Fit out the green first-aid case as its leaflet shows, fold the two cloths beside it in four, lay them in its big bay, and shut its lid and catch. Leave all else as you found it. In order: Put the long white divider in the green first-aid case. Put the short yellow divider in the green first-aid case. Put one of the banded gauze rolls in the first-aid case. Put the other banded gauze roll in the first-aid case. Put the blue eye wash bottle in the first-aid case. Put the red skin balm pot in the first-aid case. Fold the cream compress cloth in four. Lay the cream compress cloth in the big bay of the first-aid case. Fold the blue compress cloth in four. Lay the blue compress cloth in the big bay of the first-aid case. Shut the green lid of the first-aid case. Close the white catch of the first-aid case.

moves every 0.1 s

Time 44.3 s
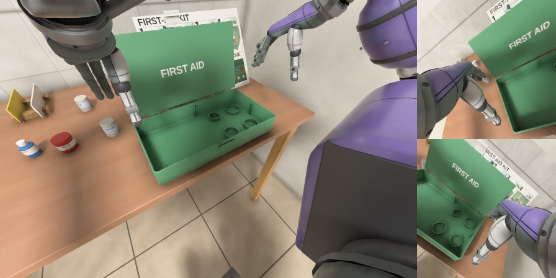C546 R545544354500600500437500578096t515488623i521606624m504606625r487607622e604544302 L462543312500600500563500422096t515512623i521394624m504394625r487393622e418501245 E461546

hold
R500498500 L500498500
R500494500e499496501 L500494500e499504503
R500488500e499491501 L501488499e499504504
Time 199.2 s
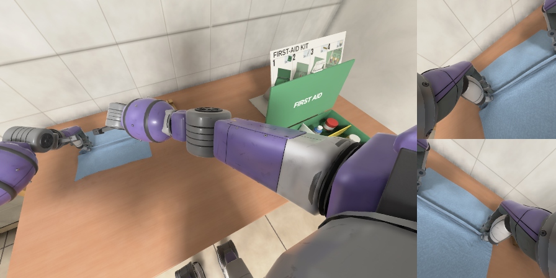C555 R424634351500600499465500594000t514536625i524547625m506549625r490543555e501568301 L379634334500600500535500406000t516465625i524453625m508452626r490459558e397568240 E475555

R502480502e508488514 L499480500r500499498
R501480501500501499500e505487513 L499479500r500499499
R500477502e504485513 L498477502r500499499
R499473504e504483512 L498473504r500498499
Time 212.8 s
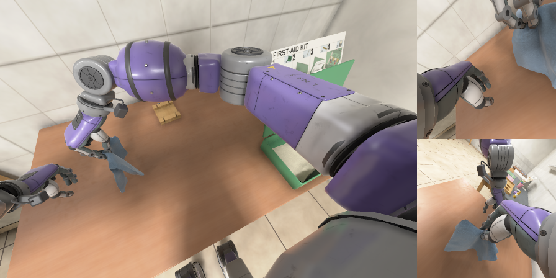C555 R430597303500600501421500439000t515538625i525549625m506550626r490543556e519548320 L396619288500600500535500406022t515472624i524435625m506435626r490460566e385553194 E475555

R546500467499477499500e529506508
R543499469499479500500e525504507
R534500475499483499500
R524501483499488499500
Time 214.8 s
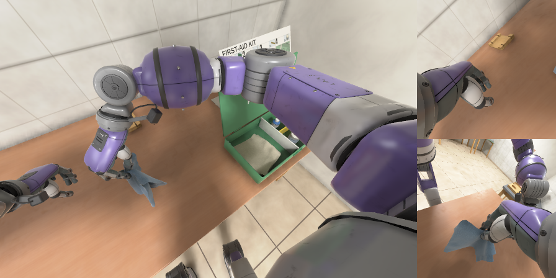C555 R448597290500600500443500418000t515538625i525549625m506550626r490543556e527550323 L396619287500600500535500406022t515472624i524435625m506435626r490460566e383552191 E475555

B489464452
B489462450
B489462450
B489463451
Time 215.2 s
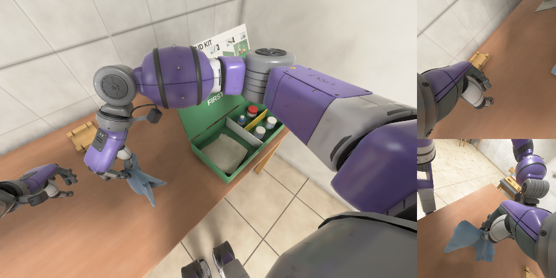C555 R448597290500600500443500418000t515538625i525549625m506550626r490543556e531550323 L396619287500600500535500406022t515472624i524435625m506435626r490460566e385553193 E475555

B489464452
B490467456
B491469458
B492472462
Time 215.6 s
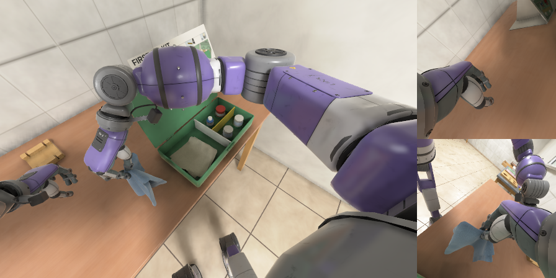C555 R448597290500600500443500418000t515538625i525549625m506550626r490543556e531550323 L396619287500600500535500406022t515472624i524435625m506435626r490460566e385553194 E475555

B493476469
B494480474
B496485480
B497490486
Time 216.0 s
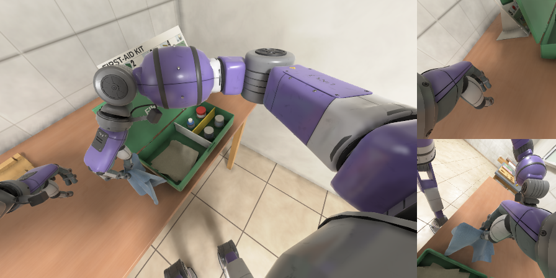C555 R448597290500600500443500418000t515538625i525549625m506550626r490543556e530550323 L396619287500600500535500406022t515472624i524435625m506435626r490460566e384553193 E475555

B499495493
hold
hold
hold
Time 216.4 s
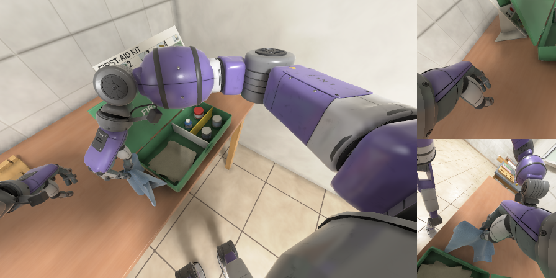C555 R448597290500600500443500418000t515538625i525549625m506550626r490543556e531550323 L396619287500600500535500406022t515472624i524435625m506435626r490460566e385552194 E475555

hold
hold
hold
hold
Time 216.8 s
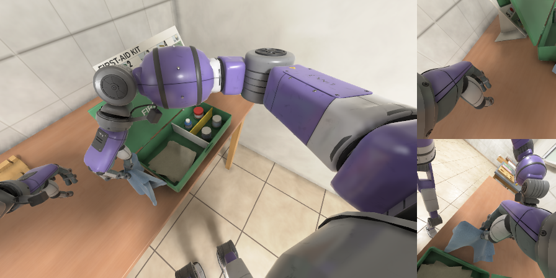C555 R448597290500600500443500418000t515538625i525549625m506550626r490543556e531550323 L396619287500600500535500406022t515472624i524435625m506435626r490460566e385552194 E475555

hold
hold
hold
hold
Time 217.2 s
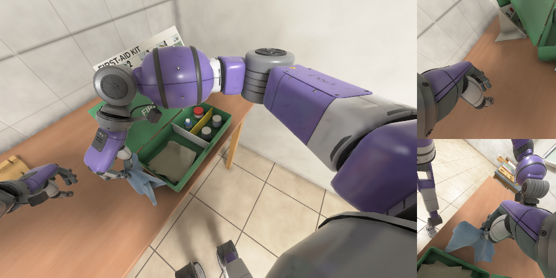C555 R448597290500600500443500418000t515538625i525549625m506550626r490543556e531550323 L396619287500600500535500406022t515472624i524435625m506435626r490460566e385552194 E475555

hold
hold
hold
hold
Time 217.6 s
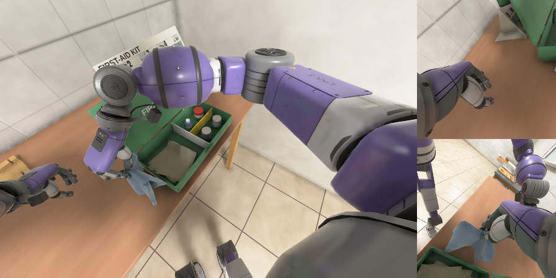C555 R448597290500600500443500418000t515538625i525549625m506550626r490543556e531550323 L396619287500600500535500406022t515472624i524435625m506435626r490460566e385552194 E475555

hold
hold
hold
hold
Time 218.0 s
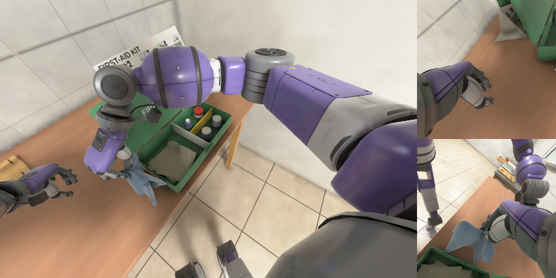C555 R448597290500600500443500418000t515538625i525549625m506550626r490543556e531550323 L396619287500600500535500406022t515472624i524435625m506435626r490460566e385552194 E475555

hold
hold
R502503503500499500500
R504507508500498500500
R511513518
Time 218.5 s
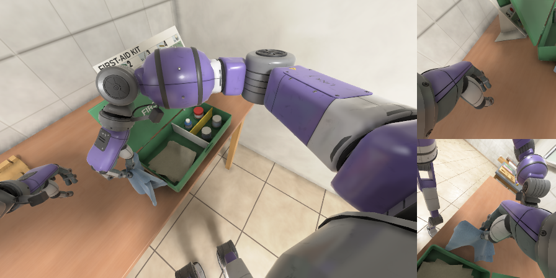C555 R449598291500600500444500417000t515538625i525549625m506550626r490543556e532551323 L396619287500600500535500406022t515472624i524435625m506435626r490460566e385552194 E475555

R517519527
R521522532
R521522532
R519521529498500502500
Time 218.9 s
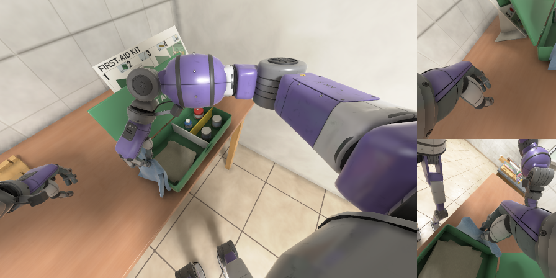C555 R456607303500600500444500417000t515538625i525549625m506550626r490543556e540555323 L396619287500600500535500406022t515472624i524435625m506435626r490460566e385552194 E475555

R517521526496500503500
R516521525494500504500
R515520524493500505500e511511496
R515520523492500506500e508511495
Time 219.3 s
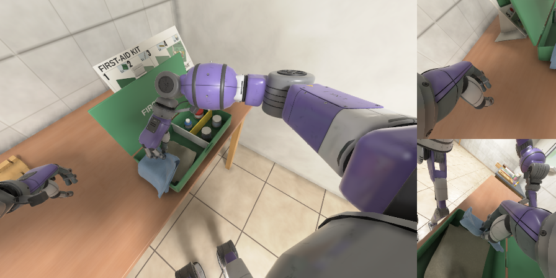C555 R463615314494599491445489417000t515538625i525549625m506550626r490543556e546561321 L396619287500600500535500406022t515472624i524435625m506435626r490460566e385552194 E475555

R515520522491500505500e504512495
R515521523491500505500
R514521523492500506500
R513518522493500506500
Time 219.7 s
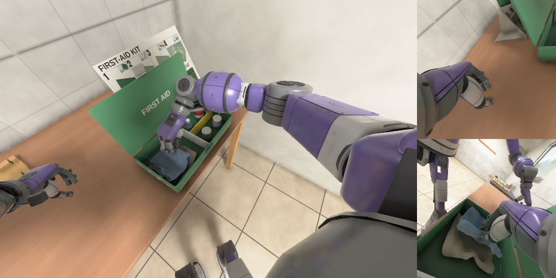C555 R470624323485596478446474420000t515538625i525549625m506550626r490543556e546566318 L396618287500600500535500406022t515472624i524435625m506435626r490460566e385552193 E475555

R512517518493499505500
R507511511
R502504504499500500500
hold
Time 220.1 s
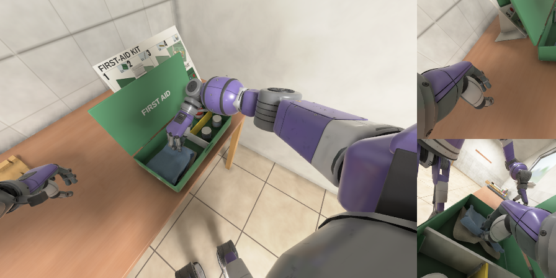C555 R473628328481594472448466421000t515538625i525549625m506550626r490543556e542568317 L396618287500600500535500406022t515472624i524435625m506435626r490460566e385552193 E475555

hold
R500500500500500500500
Rt502519493i497492497
Rt502511495i498498499m500498497r500499502
Rt501497499i501510501m501510500r501497506
Rt500487500i501519501m501518500r500499507
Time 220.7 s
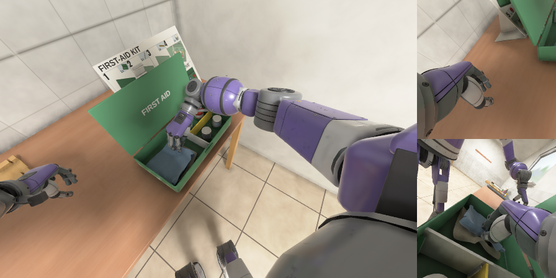C555 R473628328481594472448466422000t515539624i524552626m506552625r490542558e542568317 L396618287500600500535500406022t515472624i524435625m506435626r490460566e385552194 E475555

Rt500484501i500518501m500518501r500497507
Rt500487501i499513499r500499505
Rt500495500m500504500
Ri499501499
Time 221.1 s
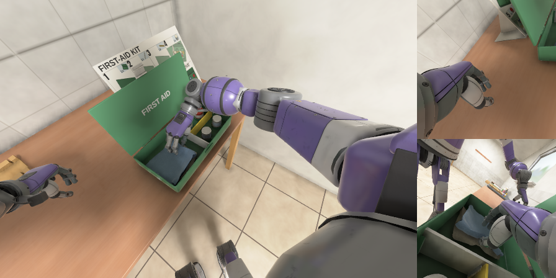C555 R473628328481594472448466422030t515524625i524569625m506570626r490540565e542568317 L396618287500600500535500406022t515472624i524435625m506435626r490460566e385552194 E475555

hold
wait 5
R500500500502500499500
R501501501511500493500
R502502502521500486500
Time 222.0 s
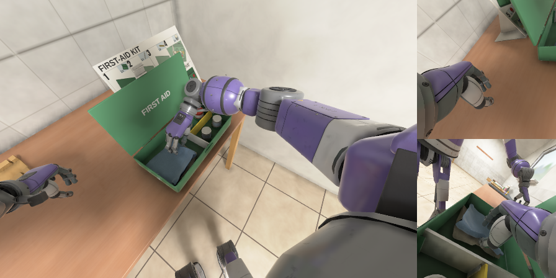C555 R473629328483595474448469421030t515524624i524569625m507570625r490540566e544567318 L396619287500600500535500406022t515472624i524435625m506435626r490460566e385552193 E475555

R502503503526500483500
R502503503526500483500e504478509
R501497502522500486500
R500489502517500490500
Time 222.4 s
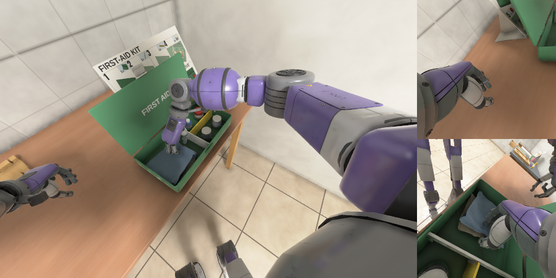C555 R475630331509599514446516418030t515524624i524569625m507570625r490540566e546559322 L396619287500600500535500406022t515472624i524435625m506435626r490460566e385552194 E475555

R500477500509500494500
R500465500503501498500t500498500i500503500m500503500
R499459502500505500500t500495500i500505500m500505500e507479506
R497456506498510502500e507478506
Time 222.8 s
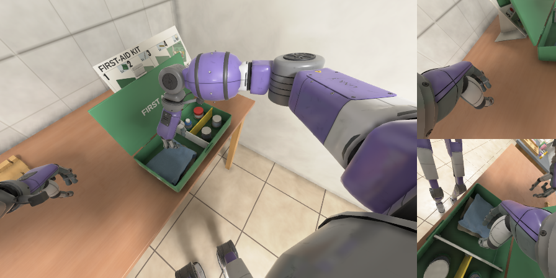C555 R475617331514597522444526421034t515522624i524572625m507572625r490540566e548551324 L396619287500600500535500406022t515472624i524435625m506435626r490460566e385553194 E475555

R495451513497518503500t500497500
R493448518497526505500
R493444521497531505500
R493444521497531505500
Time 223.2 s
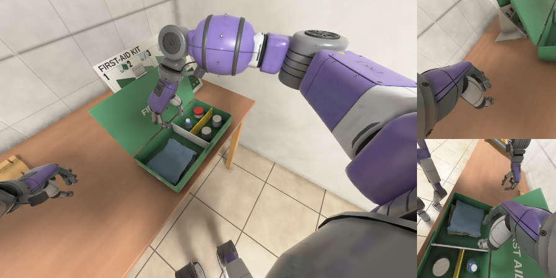C555 R472595338514598513420519444040t515520624i524574625m507575625r490540566e552542326 L396619287500600500535500406022t515472624i524435625m506435626r490460566e385552194 E475555

R492445521497531506500e509475502
R492448521497531506500e508475501
R492454520496531506500e505478501
R490459519497531505500
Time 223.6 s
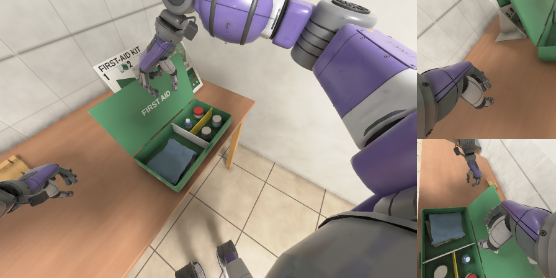C555 R469573346510600502402510484040t515519624i524574625m507575625r490540566e555532326 L396619287500600500535500406022t515472624i524435625m506435626r490460566e385553194 E475555

R485462521498531505500
R480465522499530505500
R470477523501530504500
R463489523502530503500
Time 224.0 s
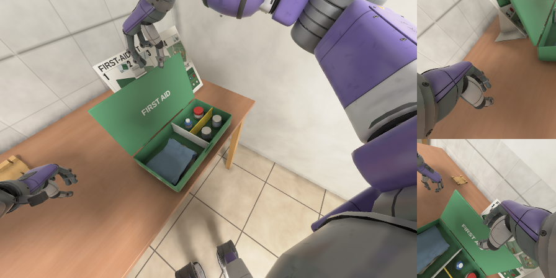C555 R460559356503600498404503529040t515519624i524574625m507575625r490540566e550525327 L396618287500600500535500406022t515472624i524435625m506435626r490460566e385552194 E475555

R464499519502526502500
R472502514502520502500e473493498
R485503507502511501500e486495498
Re496497499
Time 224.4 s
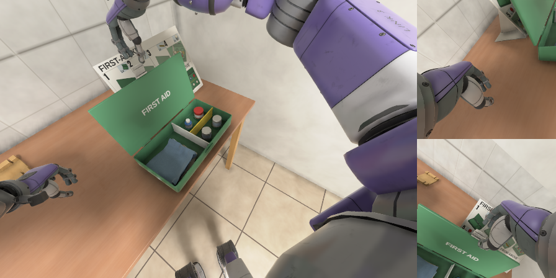C555 R448559362500600500416500555040t515519624i524574625m507575625r490540566e539522326 L396619287500600500535500406022t515472624i524435625m506435626r490460566e385552194 E475555

hold
hold
R500501500
hold
hold
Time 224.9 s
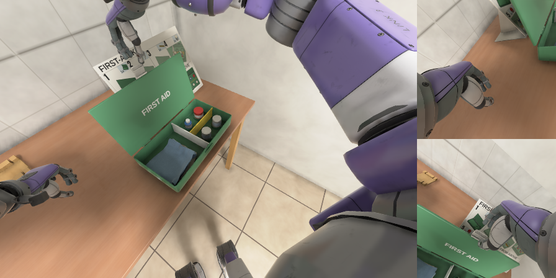C555 R448559362500600500417500555040t515519624i524574625m507575625r490540566e539522326 L396619288500600500535500406022t515472624i524435625m506435626r490460566e385553194 E475555

R500509500 Lt500506500i500494500m500494499
R500519500 Lt500512500i500488500m500488499
R501524500 Lt500516500i500484500m500483500
R503521498 Lt500518500i500482500m500482500
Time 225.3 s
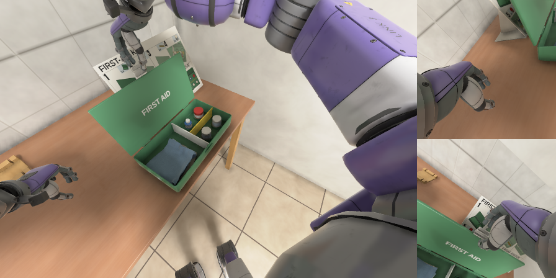C555 R448564362500600500417500555040t515519624i524574625m507575625r490540566e540525326 L396619288500600500535500406037t515479624i524427625m506427625r490460566e385553194 E475555

R509516494500500501500 Lt500514500i500487500m500487500
R515510490501500502500 Lm500492500
R518504488501500502500 Li500497500
R519502487501500502500
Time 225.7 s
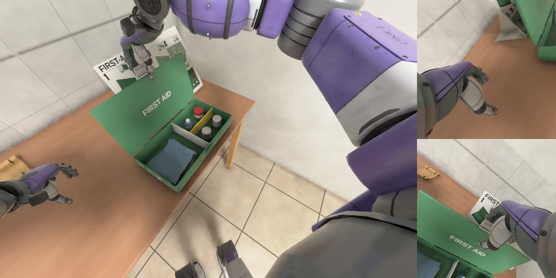C555 R453570358498600501417498555040t515519624i524574625m507575625r490540566e548528327 L396619288500600500535500406069t515495624i524411625m506411625r490460566e385553194 E475555

R519500488502500503500e527499499
R520501487502500504500
R520502487502500504500
R521502486503500505500t500497500i500502500m500502500
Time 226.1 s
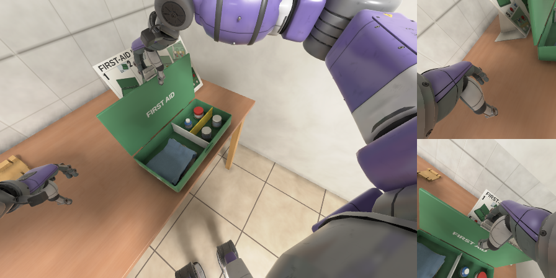C555 R462570353493600505417491555040t515519624i524574625m507575625r490540566e560529326 L396618287500600500535500406070t515496624i524411625m506411625r490460566e385552194 E475555

R524505485505500507500
R528507482507500510500
R531510480508500512500t500496500i500504500m500504500
R533514479508500514500t500496500i500504500
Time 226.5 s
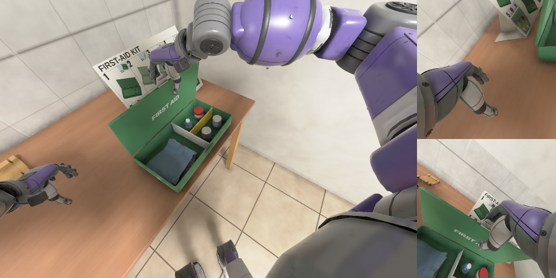C555 R473573346479597515420474554046t515516624i524577625m507577625r490540566e578534320 L396619287500600500535500406070t515496624i524411625m506411625r490460566e385552193 E475555

R532518479507500513500
R531521479507500511500
R529524481507500509500t500495500i500505500m500505500
R527527483506500509500t500498500i500502500m500502500
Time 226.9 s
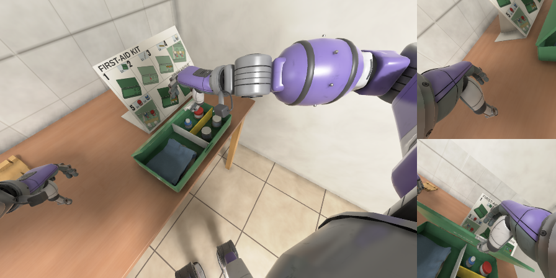C555 R485581337463590525426455550054t515512624i524581625m507581625r490540566e596542308 L396618287500600500535500406070t515496624i524411625m506411625r490460566e385552193 E475555

R525530484505499508500t500493500i500507500m500507500
R523532485505499507500t501497500i500502500m500502500
R520535487504500506500t501491500i500507500m500507500
R517537489504500506500e510511484
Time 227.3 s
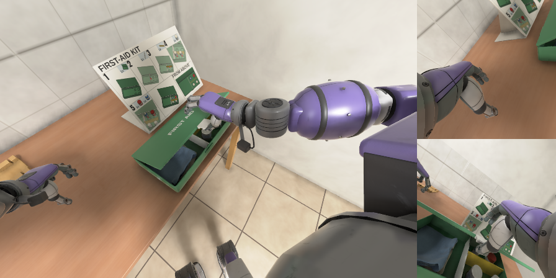C555 R494594331454583531431444546066t515505624i524586625m507586625r490540566e606548297 L396618287500600500535500406070t515496624i524411625m506411625r490460566e385552194 E475555

R514537492504500505500t500494500
R511537493503500504500
R508533494
R505527496501500501500t500501500 L501500501
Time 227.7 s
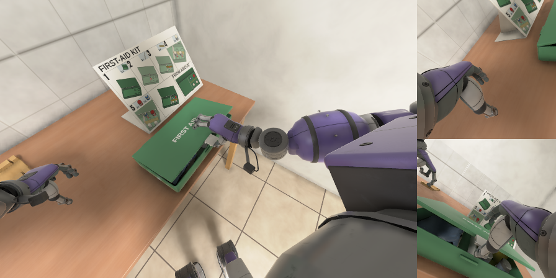C555 R499610328449579534434439544077t515499624i524590625m507590625r490540566e607554293 L396619287500600500535500406070t515496624i524411625m506411625r490460566e385553194 E475555

R504524498t500503500 L509499509499498499500
R503522498t500504500 L519498519498496498500
R502515499t500504500 L529496529497494498500
R500508500t500504500 L535496535496493498500
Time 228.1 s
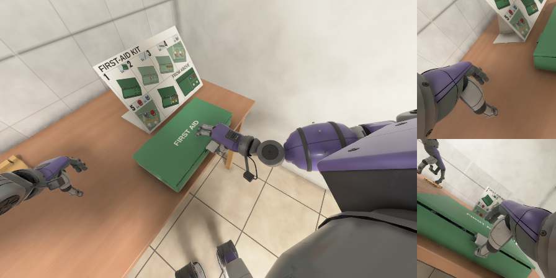C555 R501618327449579534435438544074t515501624i524590625m507590625r490540566e606559291 L404618294502600497540497408070t515496624i524411625m506411625r490460566e387560202 E475555

R500506500 L539495538495493497500
R500505500 L540495538495493497500
R500505501t500503500 L539496538496493498500e521519557
R500506501t500501500 L539496538496492498500
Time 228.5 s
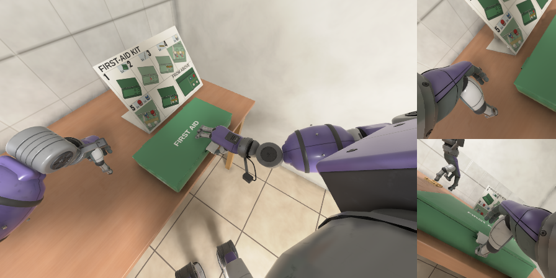C555 R500621327449579534435438544071t515504624i524590625m507590625r490540566e605560291 L421616310507599491549489414070t515496624i524411625m506411625r490460566e395572226 E475555

R500506500 L538495538496492497500
R500505500t500499500 L539495538496493497500
R500505499 L540496539495493497500
R501505500 L539496538495493497500
